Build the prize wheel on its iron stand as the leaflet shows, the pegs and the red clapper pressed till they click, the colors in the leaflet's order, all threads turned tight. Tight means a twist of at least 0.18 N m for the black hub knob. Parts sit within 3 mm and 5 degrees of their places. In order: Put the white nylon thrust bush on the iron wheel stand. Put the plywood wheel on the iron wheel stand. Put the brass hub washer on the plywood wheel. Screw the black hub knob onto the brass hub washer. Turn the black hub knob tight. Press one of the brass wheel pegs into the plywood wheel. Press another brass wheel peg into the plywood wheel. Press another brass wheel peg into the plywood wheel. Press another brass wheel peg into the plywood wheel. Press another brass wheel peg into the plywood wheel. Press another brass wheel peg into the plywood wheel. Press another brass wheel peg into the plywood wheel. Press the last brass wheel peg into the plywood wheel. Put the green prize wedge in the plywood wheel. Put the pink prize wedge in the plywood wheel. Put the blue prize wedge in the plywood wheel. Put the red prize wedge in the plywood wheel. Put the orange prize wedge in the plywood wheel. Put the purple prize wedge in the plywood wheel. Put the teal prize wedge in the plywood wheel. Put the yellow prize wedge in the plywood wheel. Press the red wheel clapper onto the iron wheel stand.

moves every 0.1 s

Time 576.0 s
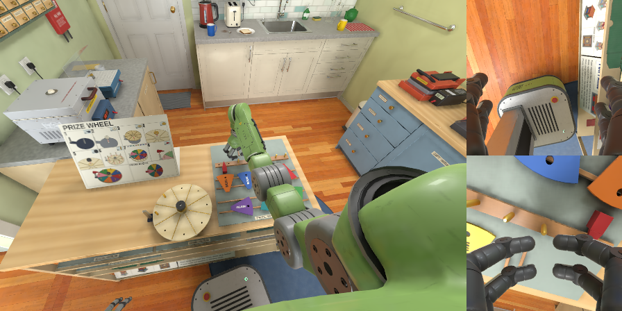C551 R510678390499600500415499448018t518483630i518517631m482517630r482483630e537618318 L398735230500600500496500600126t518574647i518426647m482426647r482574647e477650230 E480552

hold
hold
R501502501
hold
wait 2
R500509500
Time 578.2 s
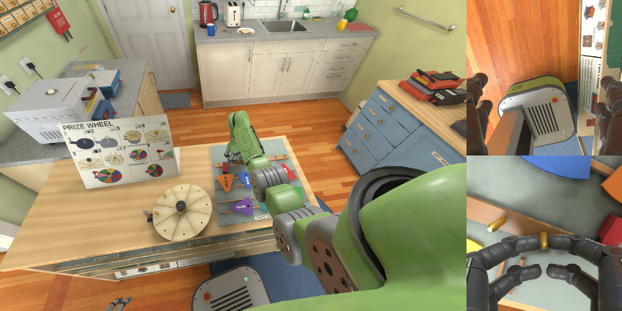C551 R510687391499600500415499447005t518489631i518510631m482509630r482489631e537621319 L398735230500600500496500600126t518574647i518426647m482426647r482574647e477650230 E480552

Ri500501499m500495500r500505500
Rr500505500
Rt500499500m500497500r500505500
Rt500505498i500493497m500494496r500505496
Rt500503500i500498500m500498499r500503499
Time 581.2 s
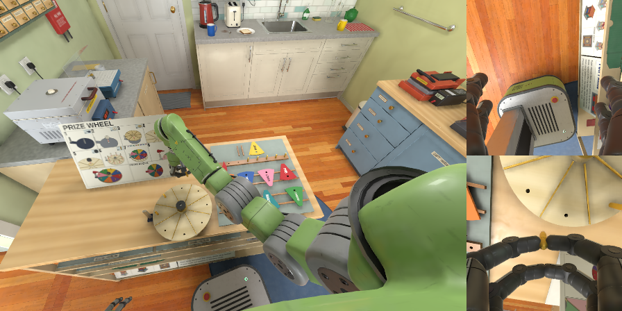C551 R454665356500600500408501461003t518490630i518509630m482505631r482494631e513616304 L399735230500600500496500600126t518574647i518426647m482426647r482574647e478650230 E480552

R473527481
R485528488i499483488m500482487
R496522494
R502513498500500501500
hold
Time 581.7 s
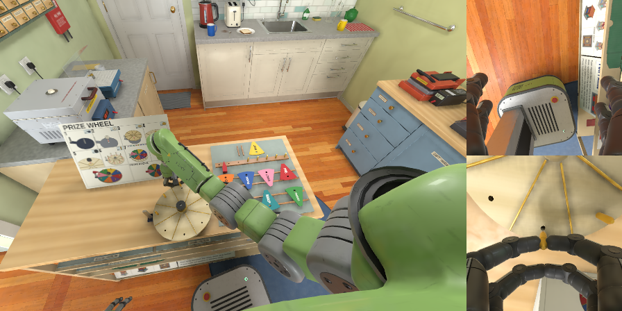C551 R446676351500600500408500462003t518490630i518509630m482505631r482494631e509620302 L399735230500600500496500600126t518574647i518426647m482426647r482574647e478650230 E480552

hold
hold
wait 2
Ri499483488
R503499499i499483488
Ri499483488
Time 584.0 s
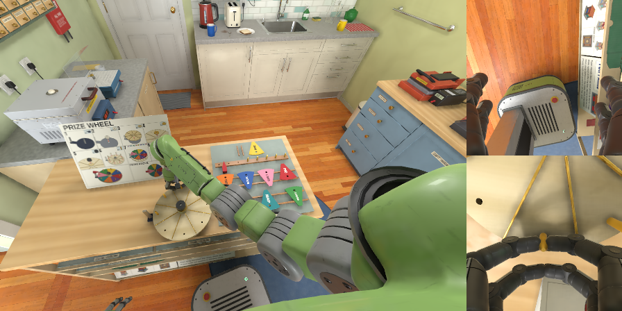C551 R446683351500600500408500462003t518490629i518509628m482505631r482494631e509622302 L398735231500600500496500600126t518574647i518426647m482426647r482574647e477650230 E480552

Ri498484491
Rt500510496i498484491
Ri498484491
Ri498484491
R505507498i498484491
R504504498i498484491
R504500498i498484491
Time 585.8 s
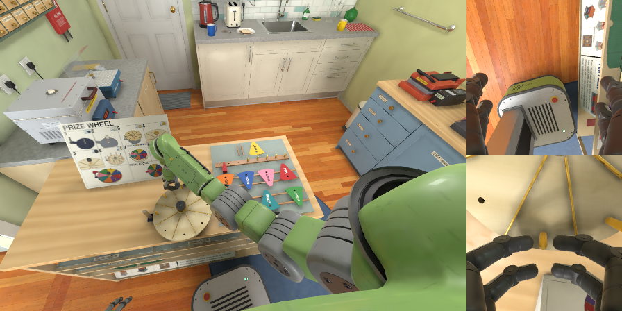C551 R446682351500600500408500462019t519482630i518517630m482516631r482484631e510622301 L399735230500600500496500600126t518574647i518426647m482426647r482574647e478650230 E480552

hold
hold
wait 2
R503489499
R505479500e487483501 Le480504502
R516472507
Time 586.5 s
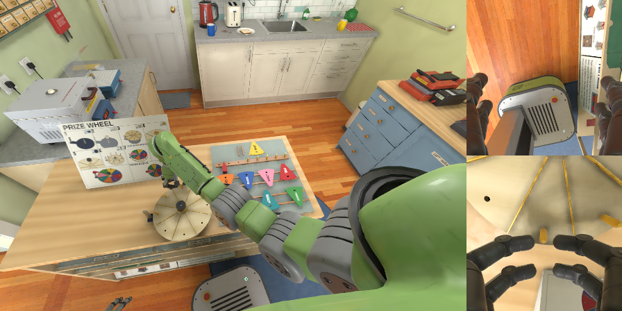C551 R446679351500600500408500462018t519483631i518517631m482517631r482483631e510621301 L399735230500600500496500600126t518574647i518426647m482426647r482574647e478650230 E480552

R530473514
R541480521499499500500
R548489525499498500500
R551496526499497499500
R551499527500497499500
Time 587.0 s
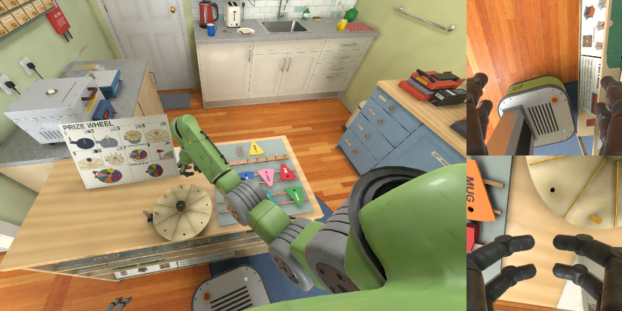C551 R466668361499600500409499459018t519483631i518517631m482517631r482483631e520619304 L399735230500600500496500600126t518574647i518426647m482426647r482574647e478650230 E480552

R550501527500496499500
R549501526500496500500
R549501526500496500500
R550501526500496499500
R550501526500496499500
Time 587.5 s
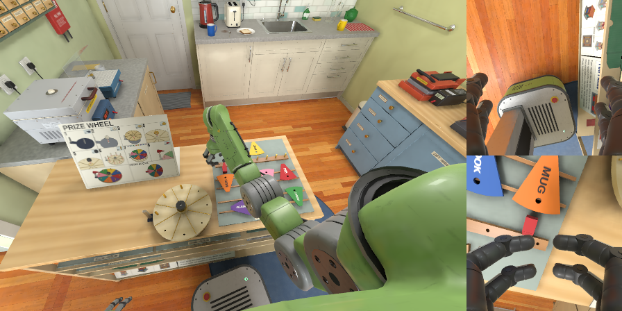C551 R491668375499600500412499453018t519483631i518517631m482517631r482483631e531619309 L398735230500600500496500600126t518574647i518426647m482426647r482574647e477650230 E480552

R550501527500496499500e508490512
R549502527500497499500e508489512
R548505526500497500500e507492513
R545512524e507498512
R539519521e504500509
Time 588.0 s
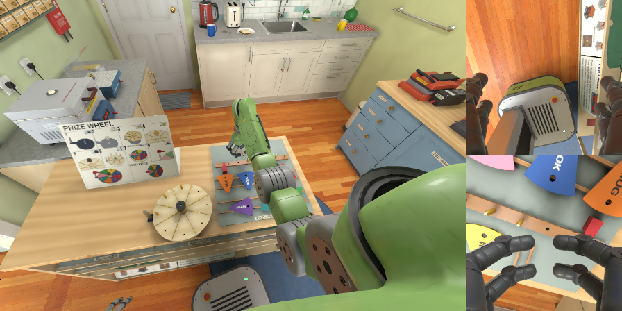C551 R516671389499600499415499448018t519483631i518517631m482517631r482483631e540617317 L398736230500600500496500600126t518574647i518426647m482426647r482574647e477650230 E480552

R525523513501500499500
R512521506
R503513501
R501505500
hold
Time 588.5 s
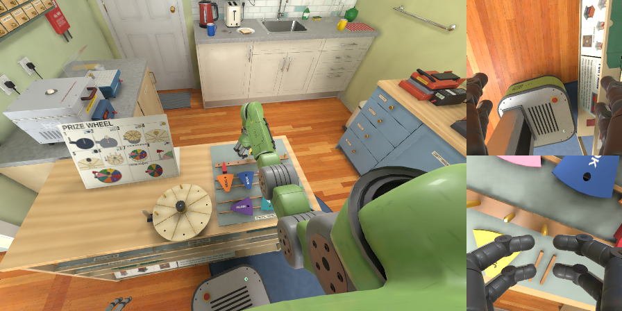C552 R522678392500600500415500448018t519483631i518517631m482517631r482483631e542618318 L398735230500600500496500600126t518574647i518426647m482426647r482574647e477650230 E480552

hold
hold
hold
R501502501
R500502501
R500502501
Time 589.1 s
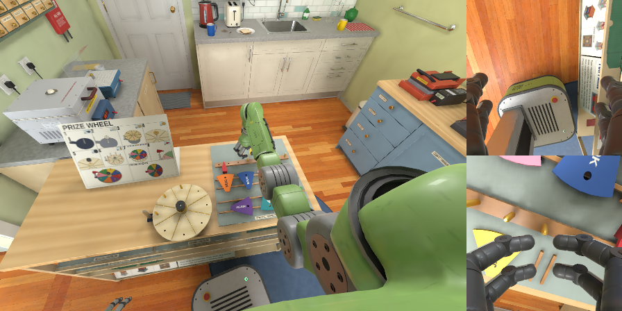C552 R522678393500600500415500448018t519483631i518517631m482517631r482483631e542618319 L398735230500600500496500600126t518574647i518426647m482426647r482574647e477650230 E480552

hold
hold
hold
R501509500
R501517500
R501519500
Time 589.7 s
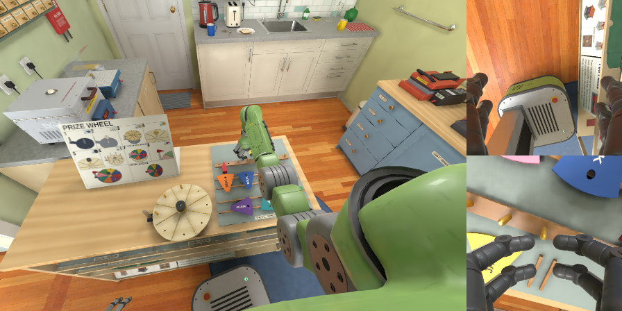C551 R522682393500600500415500448018t519483631i518517631m482517631r482483631e542619319 L398735230500600500496500600126t518574647i518426647m482426647r482574647e477650230 E480552

R501515501
R501513500
R501511500
R501507500
hold
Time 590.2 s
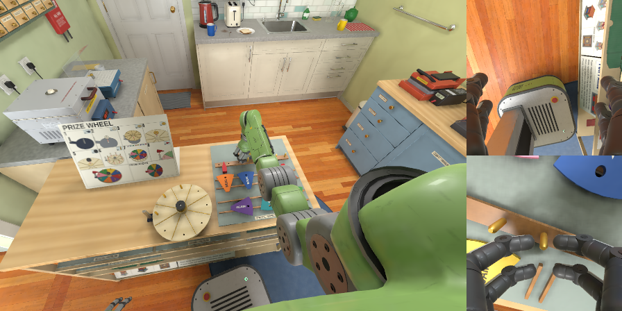C551 R522687393500600500415500448018t519483631i518517631m482517631r482483631e542621319 L398735230500600500496500600126t518574647i518426647m482426647r482574647e477650230 E480552

hold
Rt499503500i500497500m500497500r500503500
Rt499505500i500495500m500494500r500505500
Ri500495500r500505500
Rt500504500i500495500m500494500r500505500
Rt500503500i500495500m500494500r500505500
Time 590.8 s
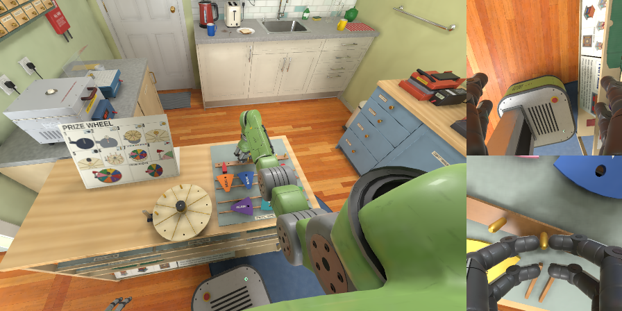C552 R522687393500600500415500448007t518488631i518512631m482511631r482488631e542621319 L398735230500600500496500600126t518574647i518426647m482426647r482574647e477650230 E480552

Rt500503500i500495500m500494500r500505500
Rt500498500i500499500m500494500r500506500
Ri500500499r500506499
Rt500504497i500493496m500494496r500506496
Rt500510495i500486492m500488491r500511492
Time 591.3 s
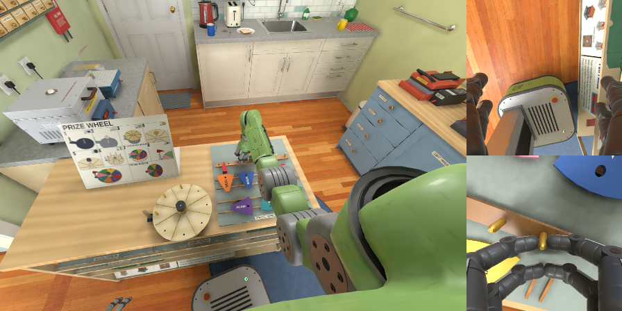C551 R522687393500600500415500448006t518488631i518510630m482506632r482493631e542621319 L398735230500600500496500600126t518574647i518426647m482426647r482574647e477650230 E480552

Rt500513493i500482489m500484487r500515488
Rt500511493
Rt500511493i500482489m500484489r500515490
hold
hold
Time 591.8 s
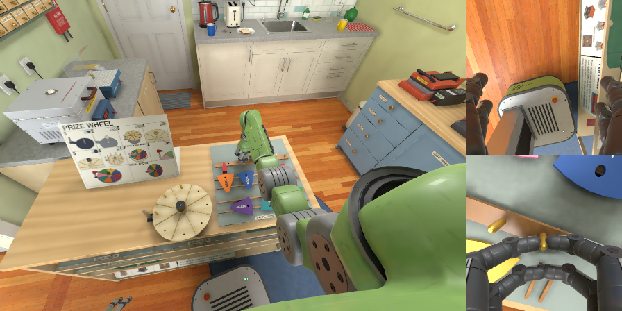C551 R522687392500600500415500448003t518490630i518509630m482505629r482494629e542621319 L398735230500600500496500600126t518574647i518426647m482426647r482574647e477650230 E480552

Ri500482488
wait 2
R501490501
R500478500
R496464496500502500500
R489457489499505500500
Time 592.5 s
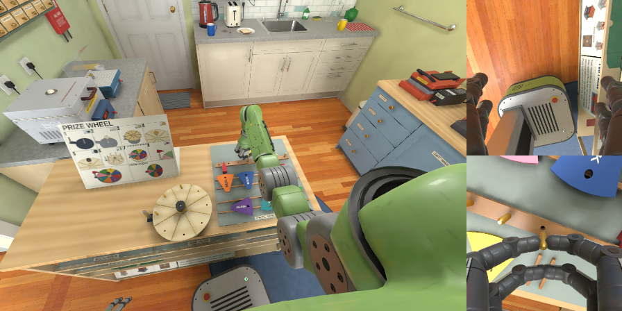C552 R521678392500600500414500449003t518490630i518509630m482505629r482494629e542619318 L398735230500600500496500600126t518574647i518426647m482426647r482574647e477650229 E480552

R478460480499511500500
R468470472499518500500
R462482466499523500500
R459490464499525500500
R458497463499526501500
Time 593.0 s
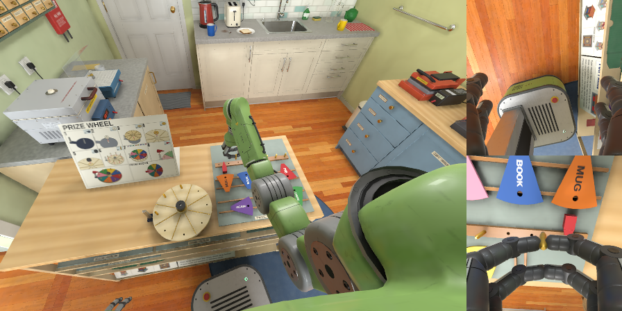C551 R505664378500600501402500478003t518490630i518509630m482505629r482494629e536619309 L398735230500600500496500600126t518574647i518426647m482426647r482574647e477650230 E480552

R458500463499526501500
R458502462499526501500
R458502462499525500500e475502484
R458504462499524500500e475500484
R459506464499522501500
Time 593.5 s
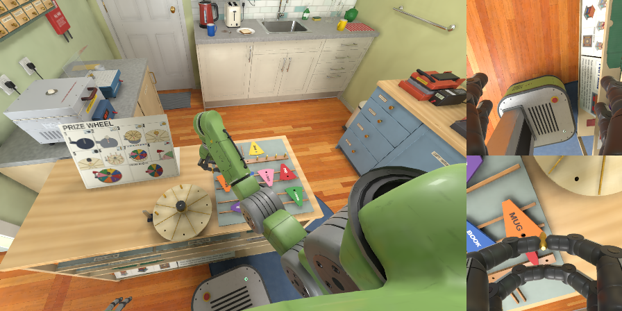C551 R482664359500600501403500524003t518490630i518509630m482505629r482494629e529623299 L398735230500600500496500600126t518574647i518426647m482426647r482574647e477650230 E480552

R464517467499516501500
R471526473499509501500
R483529483
R494524493
R500515498
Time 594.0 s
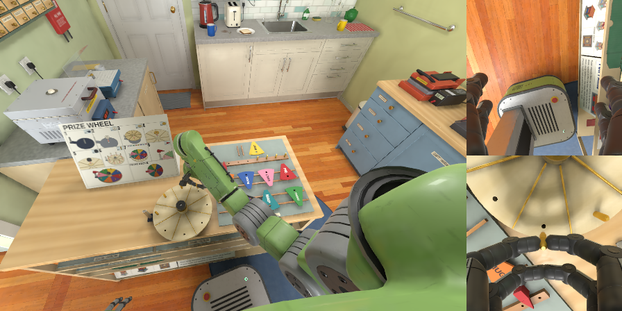C551 R469675347500600500408500539003t518490630i518509630m482505629r482494629e525630294 L399735231500600500496500600126t518574647i518426647m482426647r482574647e478650230 E480552

hold
hold
hold
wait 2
R503500500
hold
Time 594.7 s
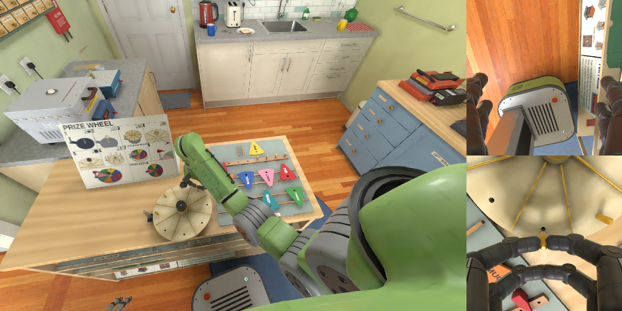C551 R468676347500600500408500539003t518490630i518509630m482505629r482494629e525631294 L398735230500600500496500600126t518574647i518426647m482426647r482574647e478650230 E480552

hold
hold
R502505499
R501510499
R501511500
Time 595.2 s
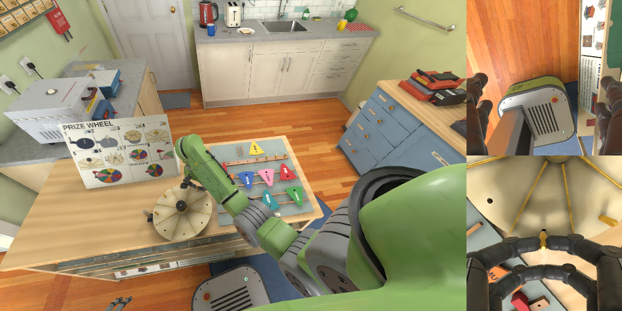C551 R468678347500600500408500539003t518490630i518509630m482505629r482494629e525631293 L398735231500600500496500600126t518574647i518426647m482426647r482574647e478650230 E480552

R502509500
R502507500
R502507499
R502507499
R503507499
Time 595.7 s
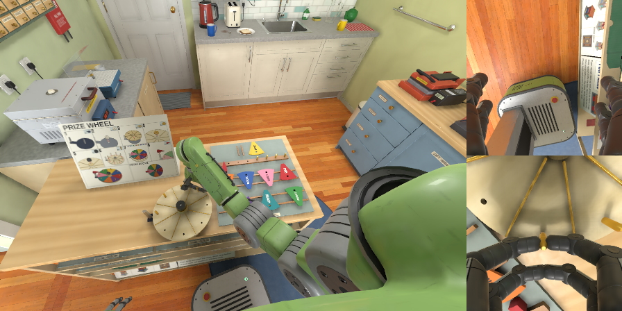C551 R468681347499600500408499539003t518490630i518509630m482505629r482494629e525633293 L398735231500600500496500600126t518574647i518426647m482426647r482574647e477650230 E480552

R503509499
R503511499t501510495i499482488
R504512499
R504512499
hold
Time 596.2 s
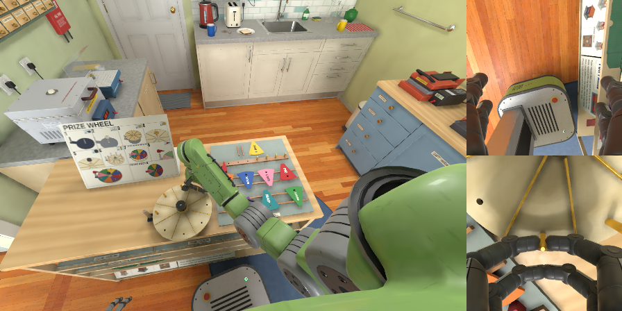C551 R468683348499600500408499539003t519490630i518509629m482505629r482494629e526633293 L398735231500600500496500600126t518574647i518426647m482426647r482574647e477650230 E480552

hold
R503505498
R503502499
R502499499
R502496500t500508496i499486492m500488493r500512493
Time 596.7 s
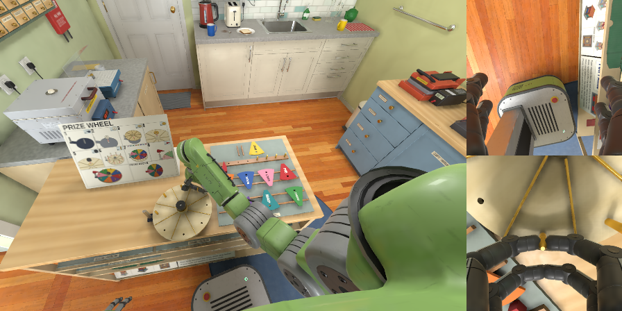C551 R468682347499600500408500539003t519490630i518509630m482505629r482494629e526633293 L398735230500600500496500600126t518574647i518426647m482426647r482574647e478650230 E480552

Rt500503498i500495497m500496498r500504498
Rt500499500i500500499m500501500r500499500
R502500499t500498500i500501500
Rt500498499i500502499m500501499r500498499
Rt500498499i500502499m500502499r500498499
Rt500494500i500506499m500507500r500493500
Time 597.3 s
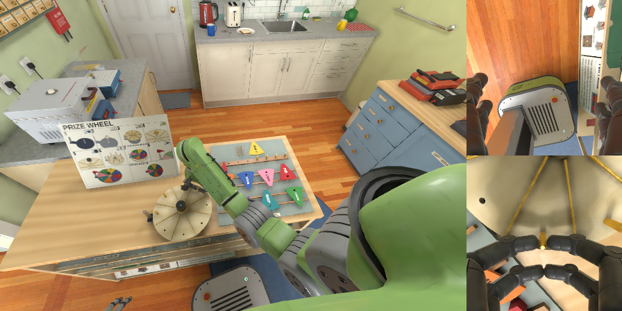C551 R468681347500600500408500539008t519487630i518511630m482507630r482492629e526633293 L398735230500600500496500600126t518574647i518426647m482426647r482574647e478650230 E480552

Ri500506500m500510501r500492501
Rt500497501i500505501
Rr500496501
hold
hold
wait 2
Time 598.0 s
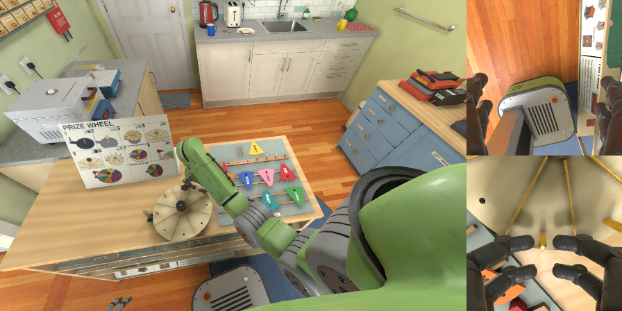C551 R468681347500600500408500539018t519483631i518517631m482517631r482484630e526633293 L398735230500600500496500600126t518574647i518426647m482426647r482574647e478650230 E480552

R502491500
R504480501
R515473509
R527474517
R537481524500499500500
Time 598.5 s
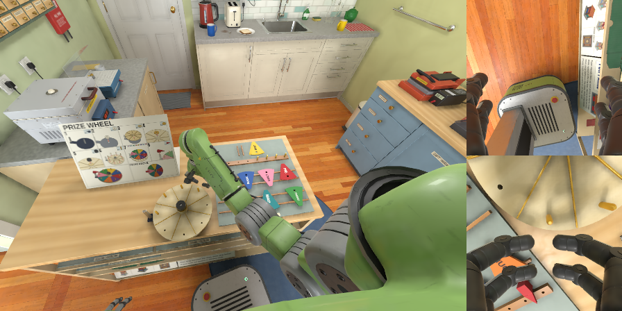C551 R474672351499600500408499539018t519483631i518517631m482517631r482484630e527629295 L399735231500600500496500600126t518574647i518426647m482426647r482574647e478650230 E480552

R543489529500498499500
R546496530500497499500
R546499531500496499500
R545501530500496500500
R545501530500496500500
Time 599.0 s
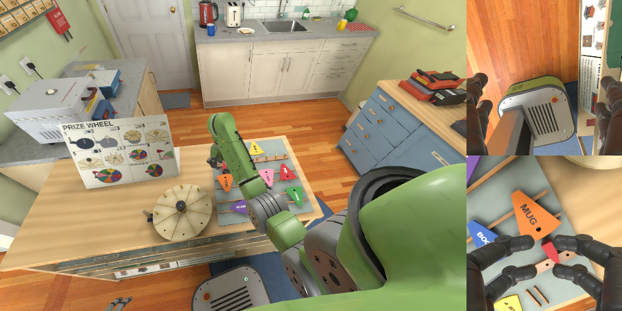C551 R496668366499600500406499533018t519483631i518517631m482517631r482484630e535627301 L398735230500600500496500600126t518574647i518426647m482426647r482574647e477650230 E480552

R545501530500496499500
R545501531500496499500
R545501531501496499500
R545501531501496500500e505488517
R545502530500496500500e506487518
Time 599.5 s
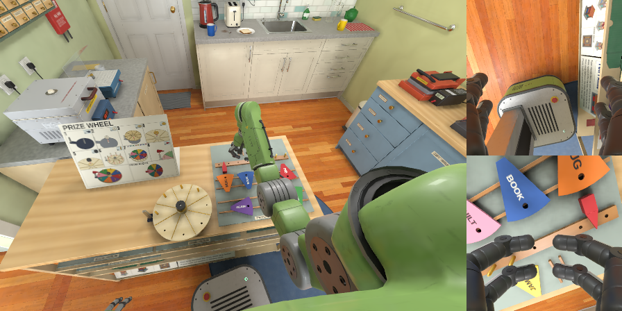C551 R519668382499600500404499526018t519483631i518517631m482517631r482484630e542623310 L398735230500600500496500600126t518574647i518426647m482426647r482574647e477650230 E480552

R544505530500497500500e506488517
R540513527501498499500
R535520524
R523523516
R511521508
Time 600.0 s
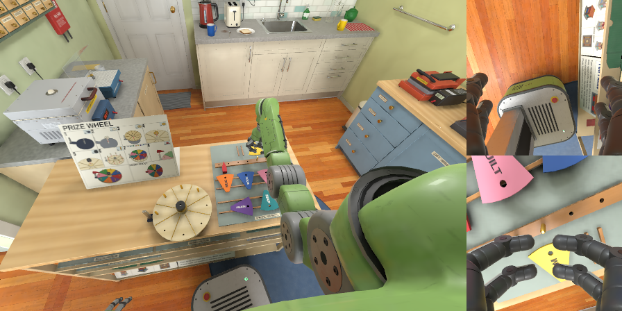C552 R538675394500600499403500523018t519483631i518517631m482517631r482484630e548620320 L398735230500600500496500600126t518574647i518426647m482426647r482574647e477650229 E480552

R503514502
hold
hold
hold
hold
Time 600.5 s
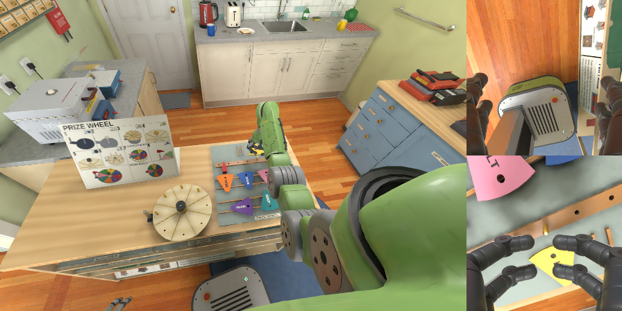C551 R538678395500600500403500524018t519483631i518517631m482517631r482484630e549621320 L398735230500600500496500600126t518574647i518426647m482426647r482574647e477650230 E480552

hold
R500502501
R500502501
R500502501
hold
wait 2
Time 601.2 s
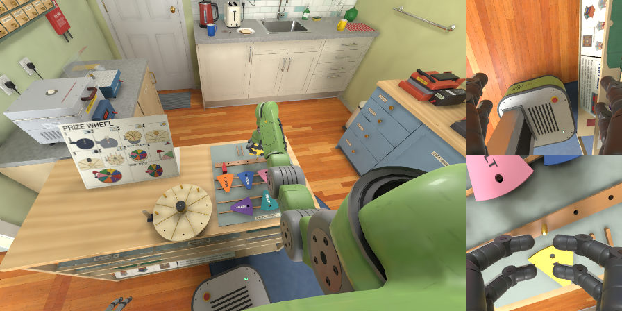C551 R538678395500600500403500524018t519483631i518517631m482517631r482484630e549621320 L398735230500600500496500600126t518574647i518426647m482426647r482574647e477650230 E480552

R501510501
R500518502
R500520501
R501516501
R501513501
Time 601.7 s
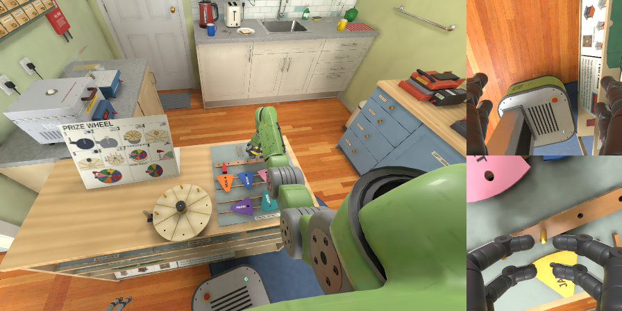C552 R538685395500600500403500524018t519483631i518517631m482517631r482484630e548623320 L398735230500600500496500600126t518574647i518426647m482426647r482574647e477650230 E480552

R501511501
R501507501
hold
hold
Rt499505499i500497500m500497500r500502500
Rt499507499i500495500m500495500r500505500
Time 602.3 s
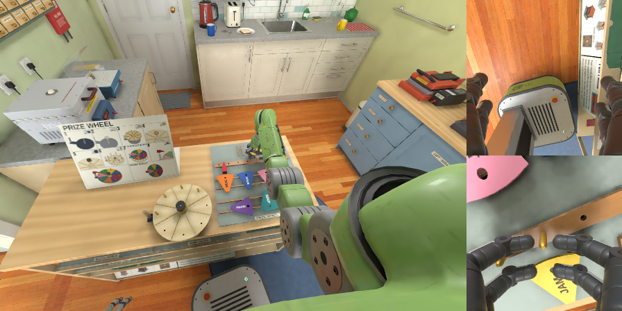C552 R538687395500600500403500524018t519483631i518517631m482517631r482484630e548624320 L398735230500600500496500600126t518574647i518426647m482426647r482574647e477650230 E480552

Rt500506500
Rt500504500i500495500m500495500r500505500
Rt500503500i500495500m500495500r500505500
Rt500498500i500495500m500495500r500505500
Ri500500499m500495500r500505500
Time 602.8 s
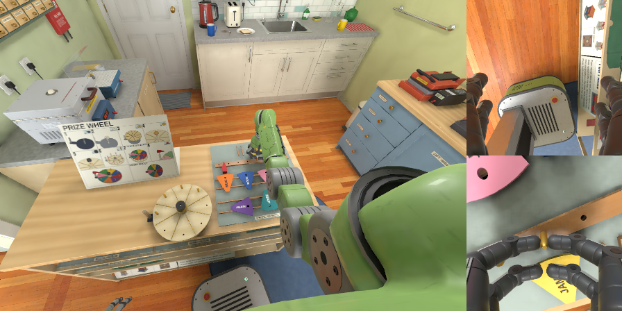C552 R538687395500600500403500524005t518490631i518511631m482510631r482490630e548624320 L398735230500600500496500600126t518574647i518426647m482426647r482574647e477650230 E480552

Ri500501499m500495500r500505500
Rt500504498i500496498m500497498r500502498
Rt500508496i500488494m500491494r500508494
Rt500512493i500482490m500486489r500514489
Rt500511493i500483489m500485489r500515490
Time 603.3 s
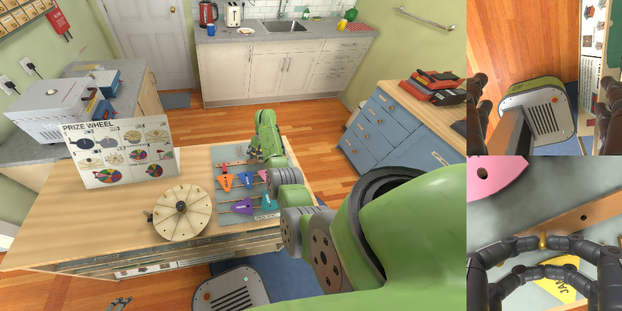C552 R538687395500600500403500524003t518490630i518509630m482505629r482494629e548624320 L398735230500600500496500600126t518574647i518426647m482426647r482574647e477650230 E480552

Rt500511493i500483489
hold
hold
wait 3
R501492501
R501480500
